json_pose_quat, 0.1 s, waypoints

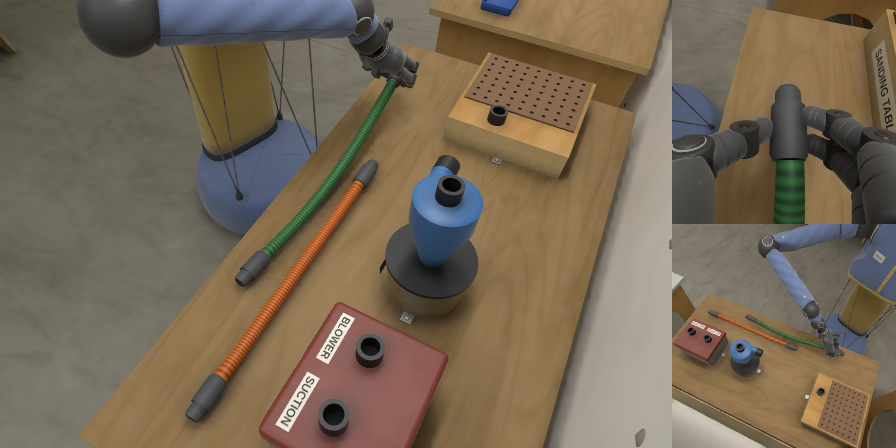R 574 87 110, -19 61 -76, 92 38 8, 27, tips 0 -21 175, 15 26 178, -15 31 177. Base. Camera 1300 -776 904, -45 42 -79, 67 74 1
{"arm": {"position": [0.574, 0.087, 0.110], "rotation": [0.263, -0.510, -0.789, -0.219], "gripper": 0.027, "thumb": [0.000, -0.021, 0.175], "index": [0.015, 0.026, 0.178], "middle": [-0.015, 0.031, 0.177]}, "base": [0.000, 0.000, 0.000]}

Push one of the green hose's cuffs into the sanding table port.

{"arm": {"position": [0.615, 0.105, 0.137], "rotation": [0.138, -0.447, -0.861, -0.200], "gripper": 0.013, "thumb": [0.000, 0.009, 0.160], "index": [0.015, -0.004, 0.166], "middle": [-0.015, 0.008, 0.170]}, "base": [0.000, 0.001, -0.001]}
